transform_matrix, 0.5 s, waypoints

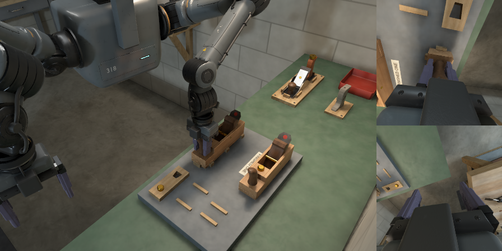R 502 -433 321, 0 0 -100, 0 -100 0, 94. L 413 58 94, 0 0 -100, -99 -17 0, 30. Base. Camera 958 -414 803, -61 46 -64, 62 78 -3
right matrix: 1.000 0.000 0.000 0.502 0.000 -1.000 0.000 -0.433 0.000 0.000 -1.000 0.321; gripper: 0.094
left matrix: 0.168 -0.986 -0.003 0.413 -0.986 -0.168 0.001 0.058 -0.002 0.002 -1.000 0.094; gripper: 0.030
base: 0.000 0.000 0.000

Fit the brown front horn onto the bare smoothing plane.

right matrix: 1.000 0.000 -0.002 0.502 0.000 -1.000 0.000 -0.434 -0.002 0.000 -1.000 0.322
left matrix: 0.173 -0.985 0.001 0.413 -0.985 -0.173 -0.001 0.058 0.001 -0.001 -1.000 0.082; gripper: 0.001
